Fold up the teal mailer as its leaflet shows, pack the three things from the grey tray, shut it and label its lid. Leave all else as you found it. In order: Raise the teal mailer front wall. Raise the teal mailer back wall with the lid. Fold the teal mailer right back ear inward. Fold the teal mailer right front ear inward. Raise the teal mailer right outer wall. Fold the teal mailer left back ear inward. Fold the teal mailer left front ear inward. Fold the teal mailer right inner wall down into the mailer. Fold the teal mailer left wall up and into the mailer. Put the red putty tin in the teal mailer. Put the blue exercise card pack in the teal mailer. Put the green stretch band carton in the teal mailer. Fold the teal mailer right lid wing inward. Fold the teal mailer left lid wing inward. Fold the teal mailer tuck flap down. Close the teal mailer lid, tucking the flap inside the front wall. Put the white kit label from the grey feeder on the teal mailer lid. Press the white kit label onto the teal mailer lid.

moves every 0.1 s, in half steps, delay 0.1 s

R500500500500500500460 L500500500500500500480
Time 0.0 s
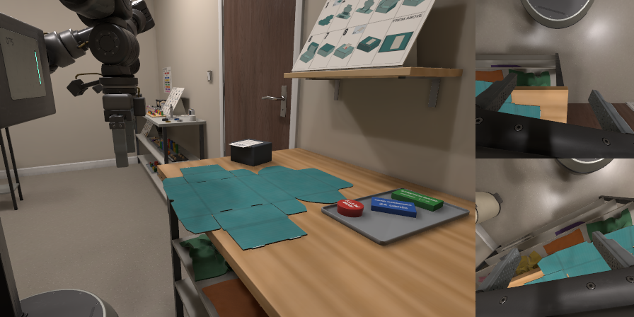C515 R443538393500600500476500597110e431459335 L411540485500600500477500597110e407441539

R494500515500486500460e506488515 L511500505500472500500
R483500536500466500460e513470538 L528500516500430500500
R477500556500450500460e517452555 L541500525500400500500
R474500561500444500470e516446563 L545502530500390500500
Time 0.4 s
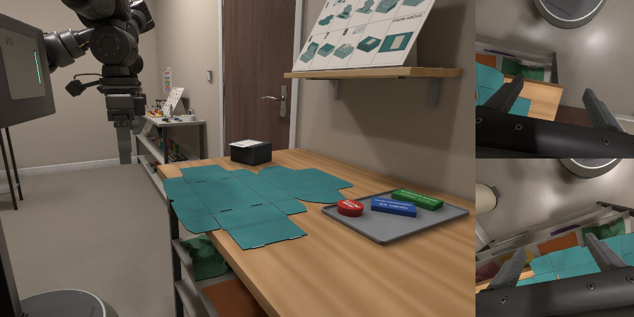C515 R441538397500600500462500592083e433456338 L415540487500600500448500585090e407442540

R474500559500446500500e518458563 L543502528500392500500
R475500555500446500500e521476561 L543500526500392500500
R475502555500446500500e523488561 L545502524500390500500
R475504557502446500500e519492561 L545504524500390500500
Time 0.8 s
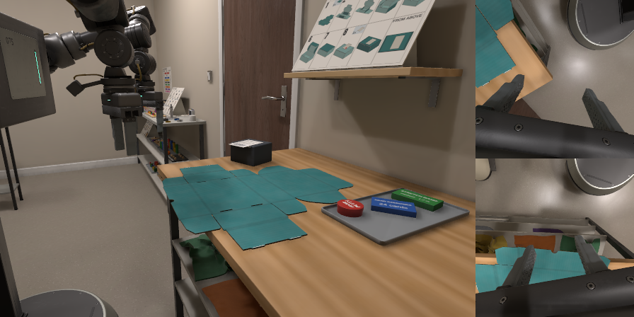C515 R435538411500600499426501567060e438447355 L425540493499600500401499514090e407446546

R474506559502446500500e518496563 L545504526500390498500
R475508557500446500500 L543506526502392498500
R475510557500446500500 L543508526500392500500
R477512558500446500500 L545510526500390500500e503514504
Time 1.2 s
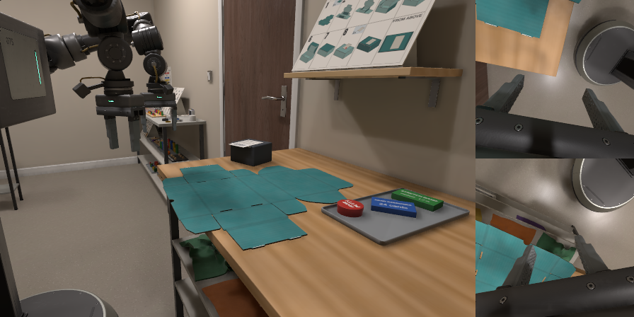C515 R431540422500600500408500538060e441447365 L433541497500600500415500448090e407449548

R477514558500446500500 L545512526500390500500e502504498
R475516557500446500500 L545512524502390498500e504510497
R475520557500444500500 L543514526502390498500e508526501
R475522557502446500500 L543518526500392500500e508522497
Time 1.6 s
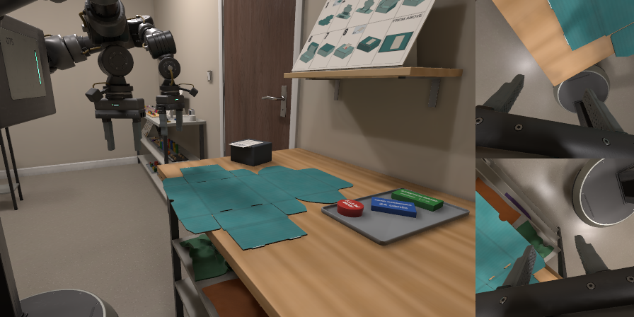C515 R425544435500600499400500495060e444449383 L444544503500600500487500401090e409453548

R480518544502460500500 L534516520500418500500e505506495
R489508521500480500500 L517508508500460498500
hold
L498496498500500500500
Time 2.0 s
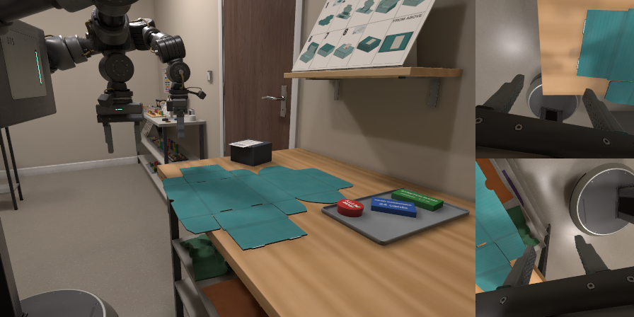C515 R423546441500600500403500476060e445450390 L448546506500600500524500403090e409454548

hold
L500500500
hold
R500500500
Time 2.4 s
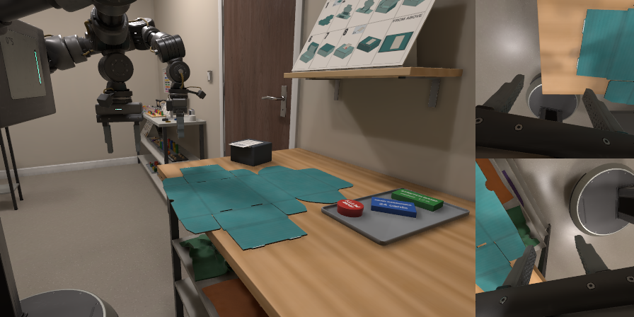C515 R423546441500600500403500476060e445450390 L448546506499600500523500403090e409454548

B500500497
B500500491
B500500481
B500500471
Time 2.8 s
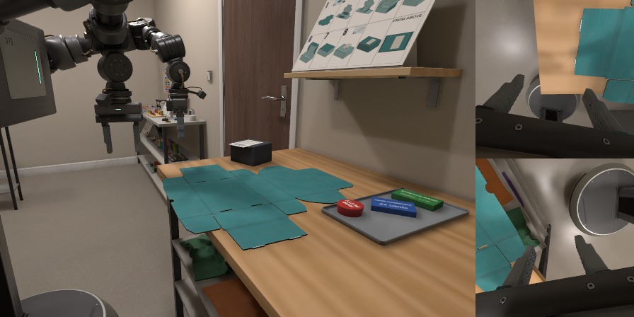C515 R422546438500600500402500479060e443450387 L450546502500600500521500402090e412454545

R500500496 B500500462
L500500496 B500500454
B500500446
B500500439
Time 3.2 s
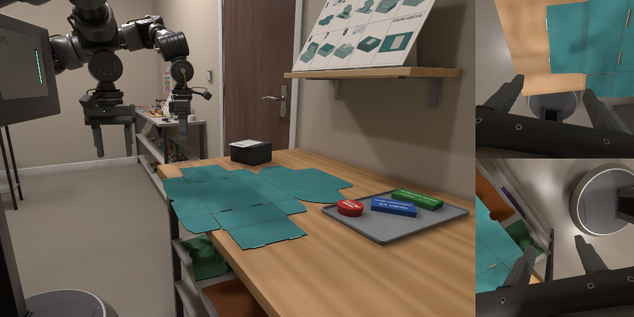C515 R420546424500600500400500493060e434450371 L456546484500600500507500400090e425454532

L500498498 B500500433
B500500428
R498500498 B500500425
B500500423
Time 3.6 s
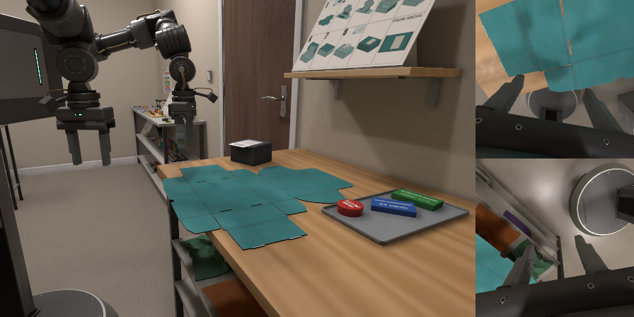C515 R415546406500600500401500511060e421450354 L461546459499600500489500401090e437454515

B500500420
B500500418
B500500420
B500500422
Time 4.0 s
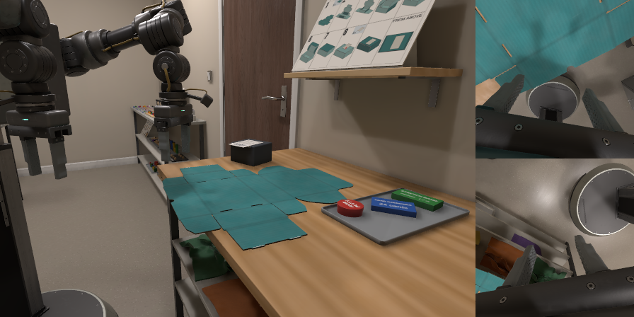C515 R400546383500600500407500538060e389451329 L459546421499600500462500407090e452454478

B500500424
B500500427
B500500433
B500500440
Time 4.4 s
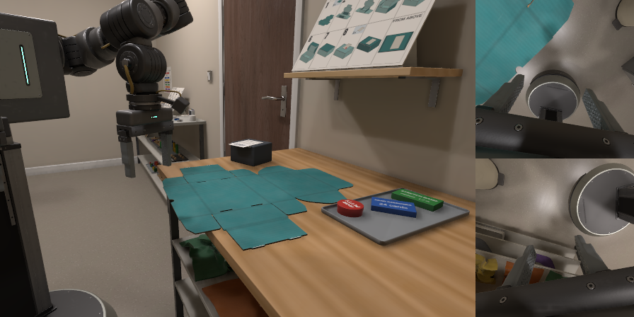C515 R384546367500600500418500557060e362451317 L450546391500600500443500418090e456454448

B500500446
B500500453
B500500461
R502500500 L500500502 B500500471
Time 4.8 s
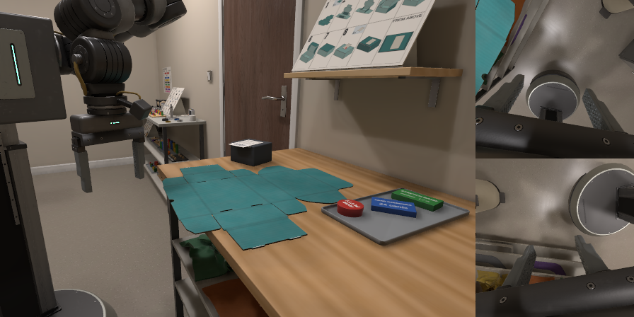C515 R372546359500600500427500569060e342451313 L441546373500600500431500427090e455454429

L502500502 B500500480
R502500502 B500500490
L503500504 B503500497
R502498502 B510500500
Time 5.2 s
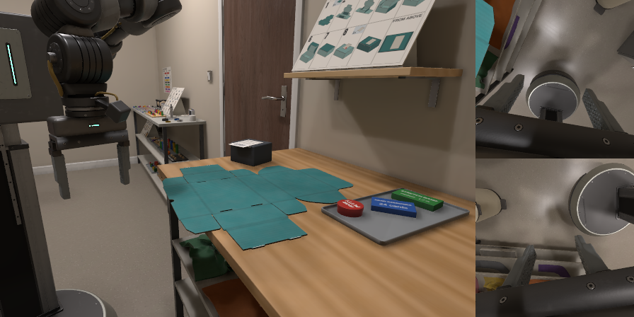C515 R369546357500600500430500571060e338451312 L438546369500600500429500430090e454454424

B521500501
R504502497 L503504494500500500500 B531500501
B541500500
B550500500
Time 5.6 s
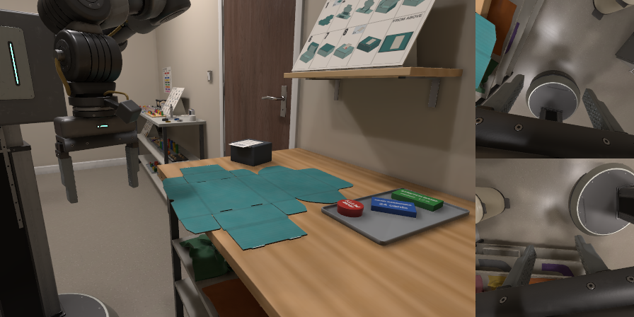C515 R378546348500600499430500571060e347450303 L447546360500600500429500430090e463454415

B557500501
B561500501
L500500500 B565500500
B566500500
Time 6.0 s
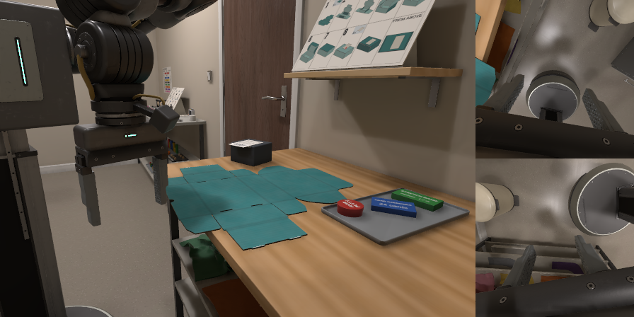C515 R394546332500600500430500571060e360450289 L464546344500600500429500430090e477454401

B566500500
B563500500
B558500500
B551500500
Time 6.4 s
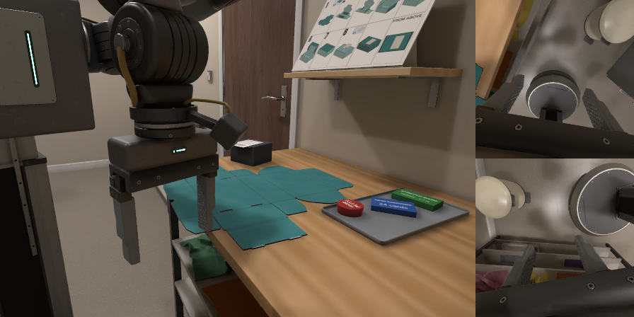C515 R417546310500600500430500571060e385450265 L486546321500600500429500430090e501454377

B543500500
B535500500
B525500500
B513500500
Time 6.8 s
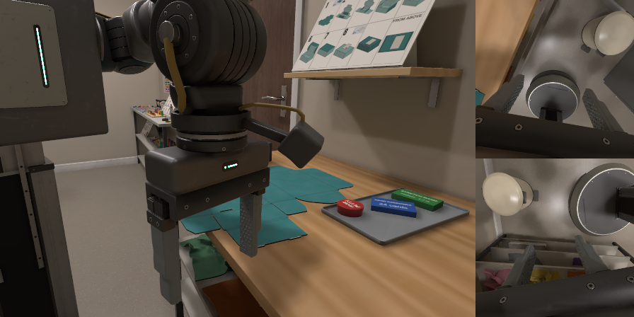C515 R427546299500600500430500571060e394451255 L496546311500600500429500430090e510454367

B503500502
B499500508
B499500516
B500500524
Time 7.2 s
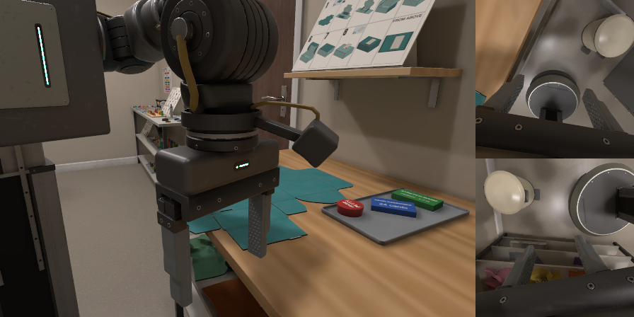C515 R429546300500600500428500570060e399450253 L498545313500600500430500428090e513454368

L506504501 B500500533
B500500540
B499500547
R500498504 B499500554
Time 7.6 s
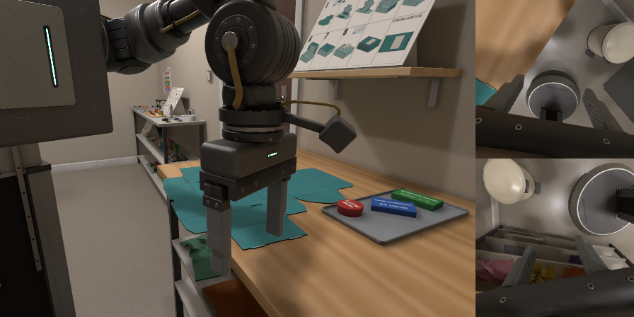C515 R440546306500600500420500561060e415451257 L507546327500600500439500421090e515454384

L500498502 B500500559
B500500565
B499500569
B499500574
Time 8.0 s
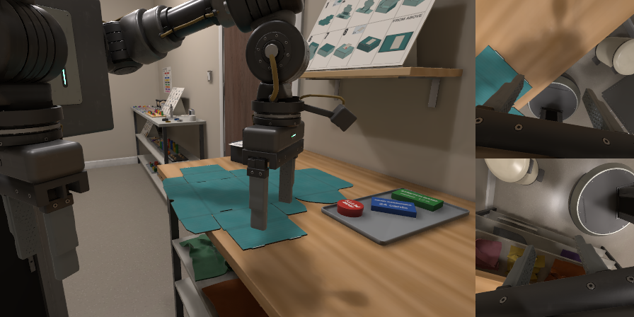C515 R454546319500600500410500544060e439451266 L516546353500600500456500410090e512454410

B500500578
B500500579
L500500502 B499500581
B499500584
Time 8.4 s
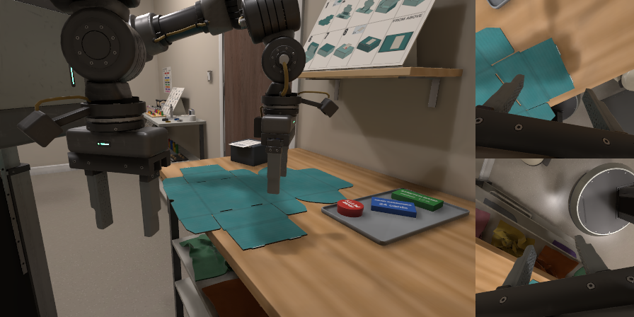C515 R467546336500600500403500524060e460451278 L520546382500600500475500403090e506454433

B500500582
B500500582
B499500579
R500500500 B499500576
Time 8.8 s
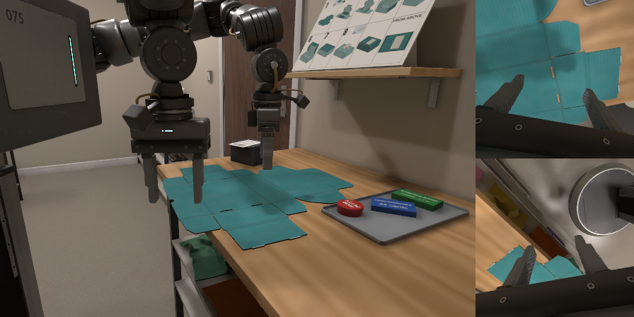C515 R477546362500600500400500497060e489451308 L515546421500600500503500400090e486454470

B499500574
B500500571
L500500500 B500500566
B500500559
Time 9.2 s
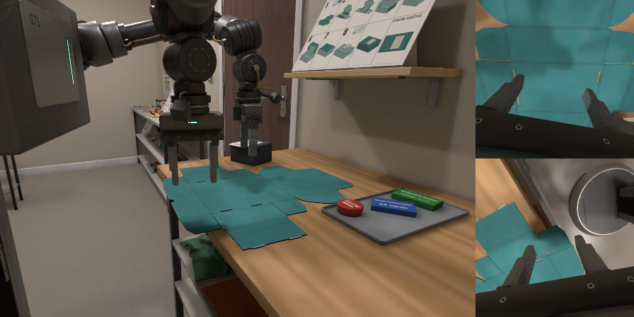C515 R480546381500600500403500478060e501451327 L506546446500600500522500402090e470454486

B499500553
L500498496 B499500547
B500500538
R500500498 B500500531
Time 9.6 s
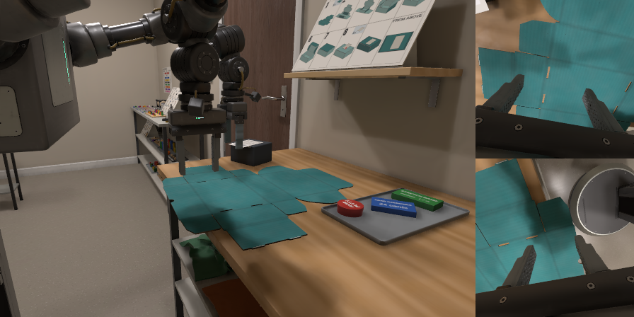C515 R480546396500600500407500463060e509451348 L496546464500600500537500407090e453454499

B500500524
L500500498 B500500516
R500500496 L500500496
hold
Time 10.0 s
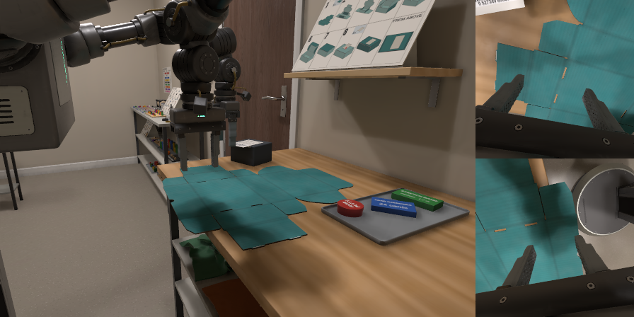C515 R479546402500600500410500457060e511451357 L491546472500600500543500410090e444454504

hold
hold
hold
R498498502
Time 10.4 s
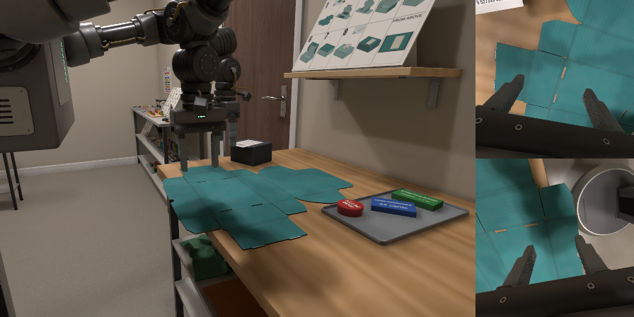C515 R479546402500600500410500457060e512451357 L491546471500600500543500410090e444454504

hold
hold
hold
hold
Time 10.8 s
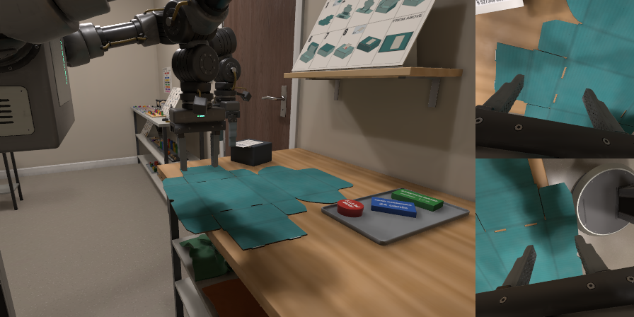C515 R479546402500600500410500457060e511451357 L491546471500600500543500410090e444454504

R478540499506502485500 L514522466503500492520
R456578499514504469500e474536612 L527544433508502485500
R442598497517504464500e443548668 L533560415511502479500
R448588498516504466500e414560685 L532564423511502475500
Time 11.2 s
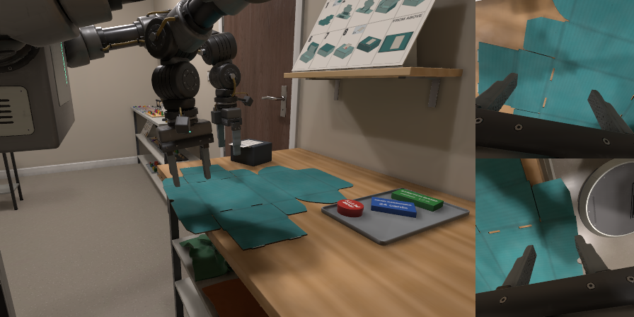C515 R473559401517598507410519460060e506457377 L495553460509600504542500409110e450459497

R464556500511502477500 L526574435512504469500
R484518502 L518578450514504467500
L512564467511502477500
L506544487
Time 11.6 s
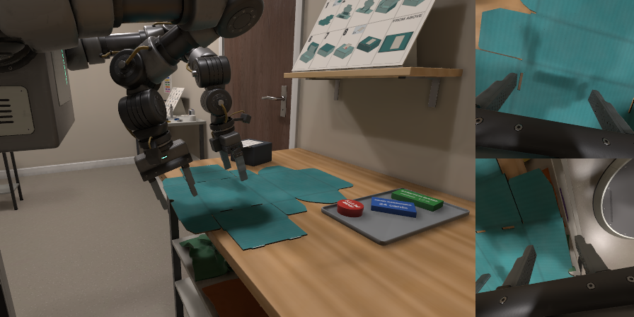C515 R468566402527596511412530462060e497463394 L499567450526596512540500408110e455467488

L502532500
L498528504
L500516502
hold
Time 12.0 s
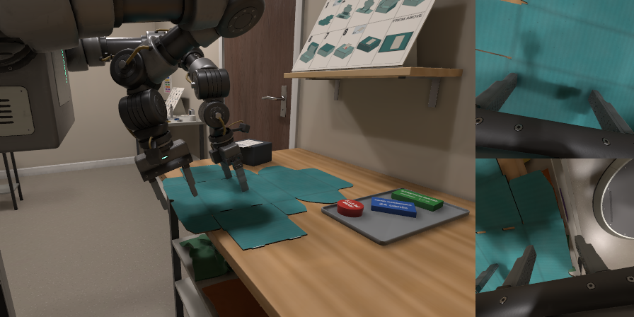C515 R468566402527596511412530462060e497463393 L500572449529595513540500408109e457473486

L500512500
hold
hold
hold
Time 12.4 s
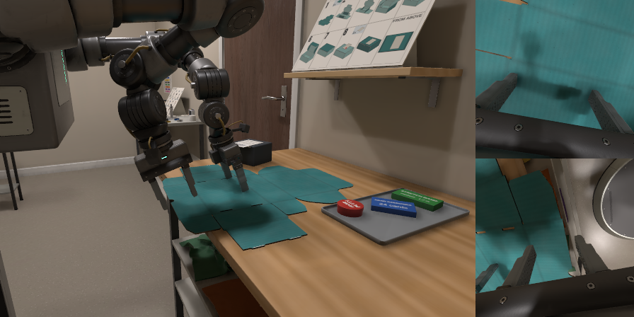C515 R468566401527596511412529462060e497463393 L500572449529595513540500408109e457473486

hold
hold
R504500500
hold
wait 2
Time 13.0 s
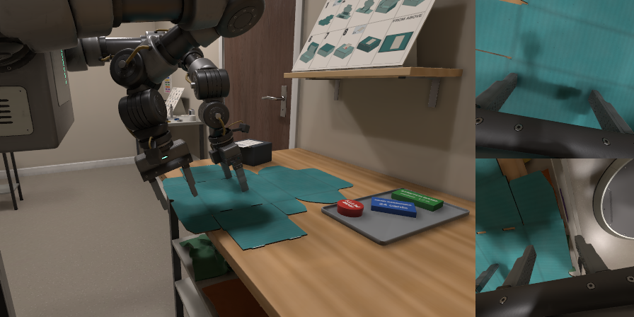C515 R468566401527596511412529462060e498463393 L500572449529595513540500408109e457473486

R515536508e509520495 L500516502
R530564516502500502500e520544482 L500520502
R532552516 L500522502
R525514511 L500522502498502502500
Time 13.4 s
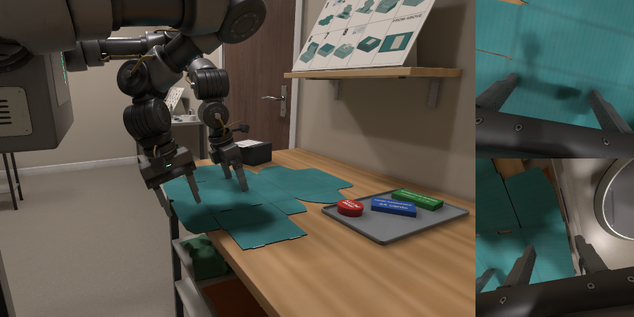C515 R470572403527596511412529462060e499467392 L500572449529595513540500408109e457474486

R513490506500500500500
R509478505500500498500
R511470505502500496500
R515466508503500492500
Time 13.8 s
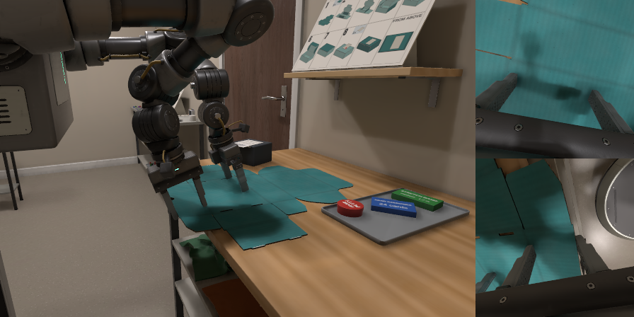C515 R473572404526596512412529462061e502467388 L500572449529595513540500408109e457474486

R519462508503500490500
R521460513505500489500
R528458516505502489500
R534460518505502489500
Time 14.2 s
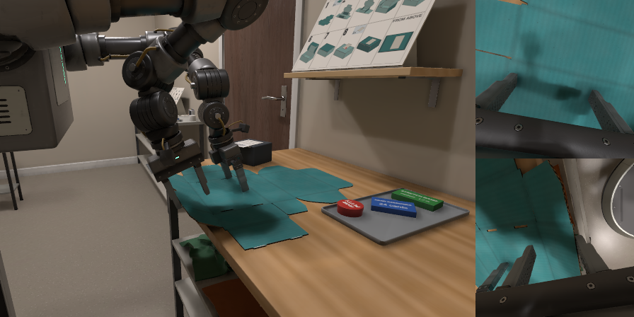C515 R475565404532594514414534463061e499460390 L500572449529595513540500409109e457474486

R540462519506500487500
R544468520508500487500
R544474520505500489500
R546482520505500491500
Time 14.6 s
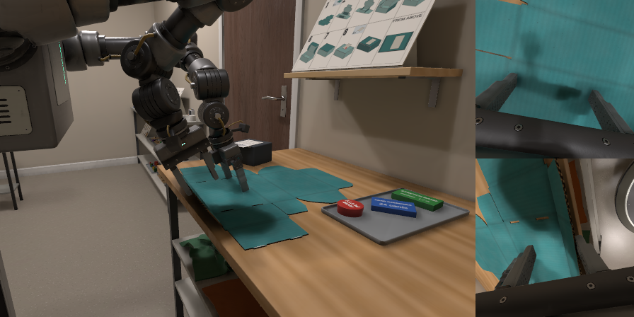C515 R481557407539591517417542464061e498452389 L500572449529595513540500409109e457474486

R546490520
R548496520
R548506520500502498500
R550514522e517512476
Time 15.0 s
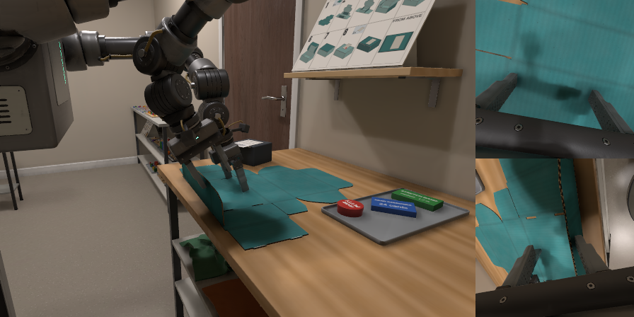C515 R489555411542589519418546465060e501451382 L500572449529595513540500409109e457474486

R548524522500500498500e519524478
R546530520e525542475
R538538517e525550479
R533542514
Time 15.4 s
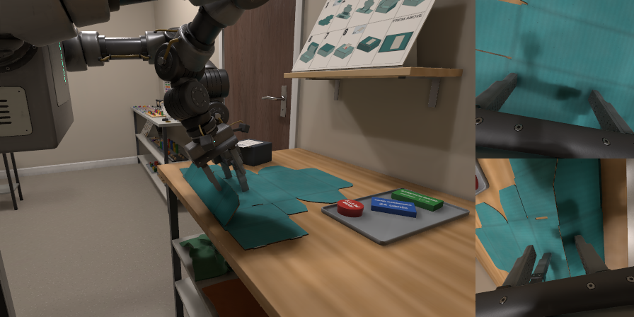C515 R499559415542589519419546465060e507458376 L500572449529595513540500409109e457474486

R523534509
R517528508
R502504500
R487482492500500498460
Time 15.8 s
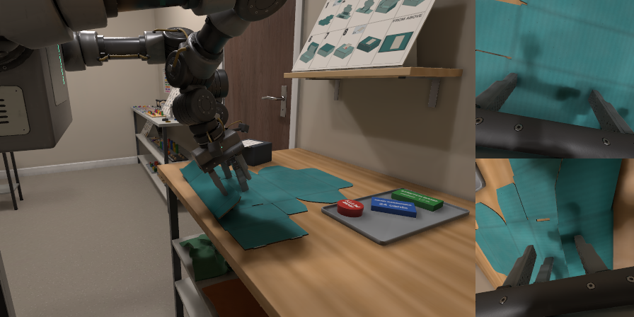C515 R500562416542589518418546465059e508460375 L500572449530595513540500408110e457474486

R471480486498500504460
R462490485497500510460
R458500483494500513463
R458504483494500515500
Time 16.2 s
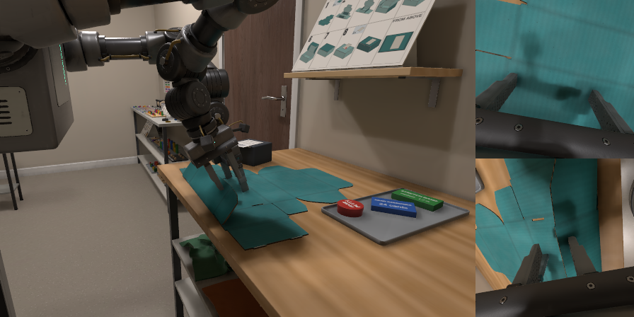C515 R494559413538591517416541464027e507456375 L500572449529595513540500408110e457474486

R458508483494500515500
R456510482494500515500 L500518502498500504460
R454516482492500515500 L507504509494500513460
R458516483492500513488e499506510 L516488518489500523460
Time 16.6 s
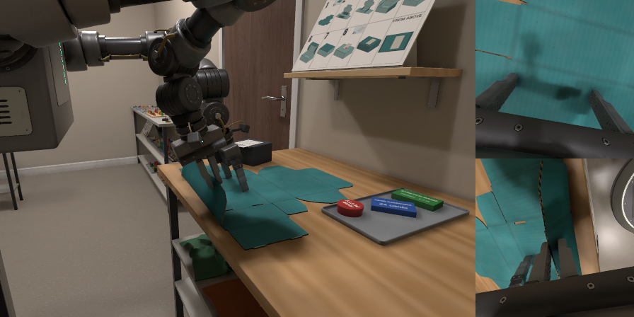C515 R485560409529595513413531462012e507457376 L500572449528595512540500408110e457474486

R473508491497500510500e497500506 L534480534487500525500
L547482544487500527500
L554496551489500523500
R500502498 L554508549492500519460
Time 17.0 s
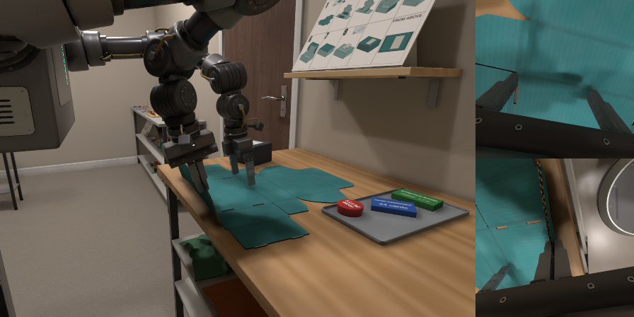C515 R480561407524597511411526462002e506457377 L507569457509599504540500408091e457473486

L536518533497500512466
L515522512
L502524502
L500522500500500498500
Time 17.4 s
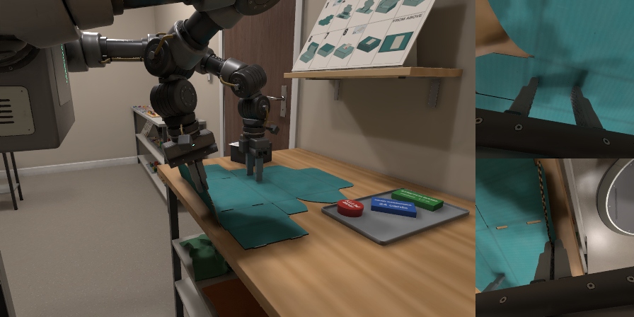C515 R480561407524597511411526462002e506457377 L513573462502600501540500408050e459477480

L500522500
hold
hold
R502486502497500506500
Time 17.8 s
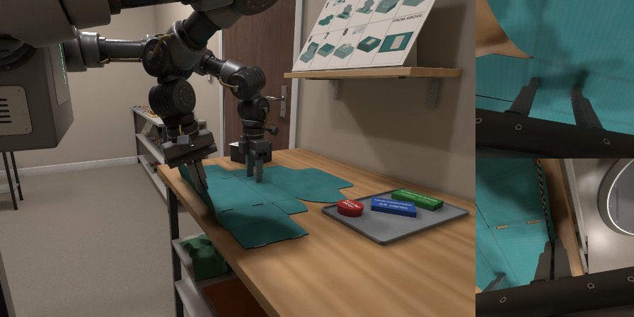C515 R480561407524596511412527462002e506457377 L513573462503600501540500408050e459478480

R506468503497500510500
R511448505495500511500
R519436506494500513500
R531426512494500517500
